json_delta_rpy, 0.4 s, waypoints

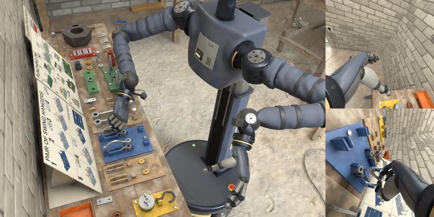R 554 -44 69, 70 -11 -70, 19 98 3, 0, tips 17 35 106, 19 53 108, 6 45 63, -10 42 56, -22 42 51. L 448 483 247, 78 -13 -61, -4 -99 15, 96, tips 15 12 123, 21 -106 124, 4 -106 125, -13 -107 122, -28 -104 102. Base. Camera 864 797 1025, -41 -60 -69, -84 54 3

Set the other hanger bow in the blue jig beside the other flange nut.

{"right": {"position": {"x": -0.5, "y": -0.2, "z": -0.1}, "rotation": {"roll": -0.1, "pitch": 0.0, "yaw": -0.1}, "grip": 0.04, "thumb": {"thumb_x": 0.1, "thumb_y": -4.6, "thumb_z": 1.1}, "index": {"index_x": -0.2, "index_y": 3.8, "index_z": -0.5}, "middle": {"middle_x": 0.0, "middle_y": 0.1, "middle_z": 0.0}, "ring": {"ring_x": 0.0, "ring_y": -0.8, "ring_z": 0.0}, "little": {"little_x": 0.4, "little_y": -0.4, "little_z": 0.4}}, "left": {"position": {"x": 0.0, "y": -0.1, "z": 0.0}}, "base": {"forward": 0.2, "left": 0.0, "turn_left": 0.0}}
